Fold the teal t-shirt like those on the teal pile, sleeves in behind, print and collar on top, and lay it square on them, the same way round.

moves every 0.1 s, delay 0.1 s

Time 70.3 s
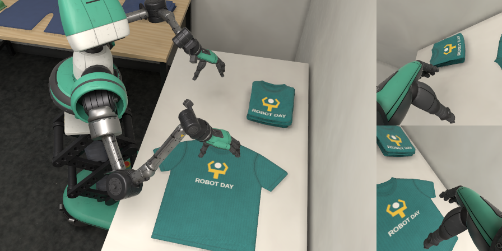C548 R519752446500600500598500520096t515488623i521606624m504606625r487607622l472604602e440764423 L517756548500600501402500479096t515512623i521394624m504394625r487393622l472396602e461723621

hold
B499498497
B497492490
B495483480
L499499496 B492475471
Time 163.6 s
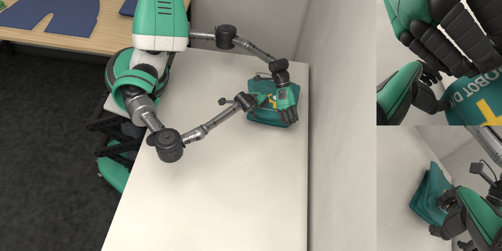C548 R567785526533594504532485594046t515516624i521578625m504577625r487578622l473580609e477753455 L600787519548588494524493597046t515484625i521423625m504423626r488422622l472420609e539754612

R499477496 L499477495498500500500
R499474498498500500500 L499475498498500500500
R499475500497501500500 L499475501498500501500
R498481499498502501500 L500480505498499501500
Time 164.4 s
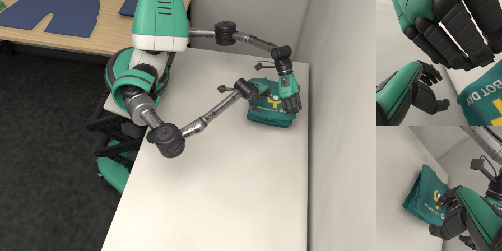C548 R565771523530595499537489592046t515516624i521578625m504577625r487578622l473580609e477748456 L600772520545589491521499598046t515484625i521423625m504423626r488422622l472420609e539748612

R492493499501506502500 L499490520500496504500e501493517
R491493499501506502500 L500490523499496504500
R491494499501507502500 L500490526499496504500
R490493500501507502500 L500490528499496505500
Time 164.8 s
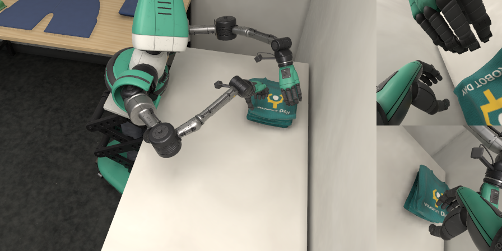C548 R562768522528596498545488589046t515516624i521578625m504577625r487578622l473580609e474746455 L600768529541591493515500599046t515484625i521423625m504423626r488422622l472420609e540746620

R489493501502507503500 L499490530499496505500
R488494502502508503500 L498491533499496505500
R488495503501508502500 L498492535500496505500
R487496504501507502500 L499493537500496504500e496498528
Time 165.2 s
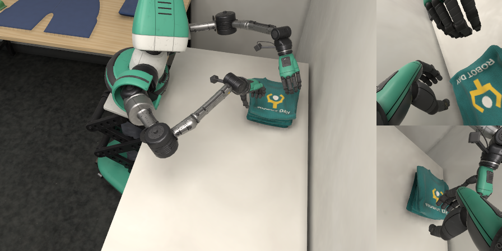C548 R557766523525597498555488583046t515516624i521578625m504577625r487578622l473580609e471744453 L600764542535594494509503600046t515484625i521423625m504423626r488422622l472420609e540746630

R486496505501507503500 L499493539499496504500e495498530
R486496506501508503500 L498493541499495505500e494500530
R486498507501508503500 L497495542499495505500e494502528
R486498507501507502500 L498495543500496505500e491502528
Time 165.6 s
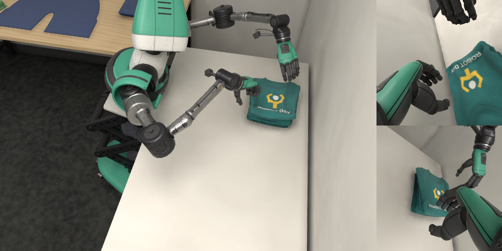C548 R551764525520598497566489574046t515516624i521578625m504577625r487578622l473580609e468742453 L600761561528596495501505600046t515484625i521423625m504423626r488422622l472420609e538747647

R486498507501506502500 L497496543500496505500e491502526
R486499508501506502500 L497497543499496504500e490503527
R486499508501507502500 L498497542499497504500e489503525
R486500508501506502500 L498498541500497504500e489502522
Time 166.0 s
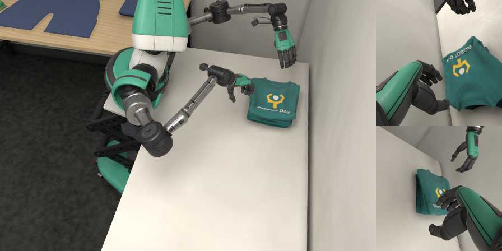C548 R546764528518598496572490568046t515516624i521578625m504577625r487578622l473580609e466741452 L599760577523597495496506600046t515484625i521423625m504423626r488422622l472420609e535748656

R487500508501505502500 L497498538500497504500
R488500508501505502500 L497499536500497503500
R490501508501504501500 L498499532500497503500
R494501505501502501500 L499500519
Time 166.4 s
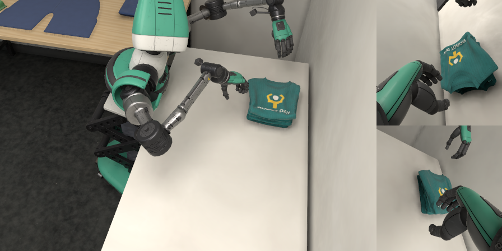C548 R540764532515599497578491561046t515516624i521578625m504577625r487578622l473580609e465740452 L598759594519598496491506599046t515484625i521423625m504423626r488422622l472420609e530749665

L500500506
hold
L500499499500500500500
hold
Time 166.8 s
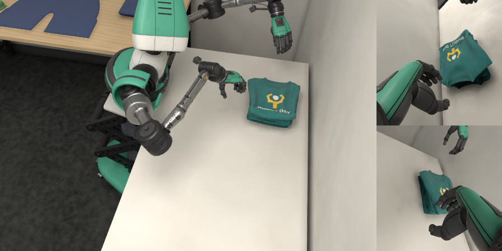C548 R539764533514599497580491560046t515516624i521578625m504577625r487578622l473580609e465740452 L598759599517598496489506599046t515484625i521423625m504423626r488422622l472420609e529749667

hold
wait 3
Lt504498500i500496500m500499500
L499499501t529483498i501481499m500488502r499495501l500499500
Lt549461486i503459491m500466501r499483500l497492498
